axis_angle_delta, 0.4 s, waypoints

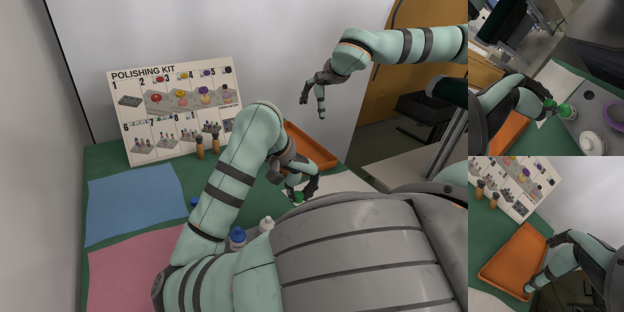R 576 -62 210, 0 0 -100, 100 0 0, 81, tips 13 -10 103, 18 89 104, 3 90 105. L 342 93 136, -1 0 -100, 0 100 0, 14, tips 13 -25 104, 18 -52 105, 3 -53 105. Base. Camera -11 349 532, 78 -25 -58, -30 -95 0

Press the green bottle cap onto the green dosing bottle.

right position: 0.0 0.0 0.0; rotation: 0.25 -0.97 0.01 0.1
left position: 0.0 -0.1 -1.4; rotation: -0.68 -0.33 0.66 0.7; gripper: 0.0; thumb: 0.1 -1.7 -0.5; index: -0.1 1.0 -0.3; middle: 0.1 0.8 -0.3
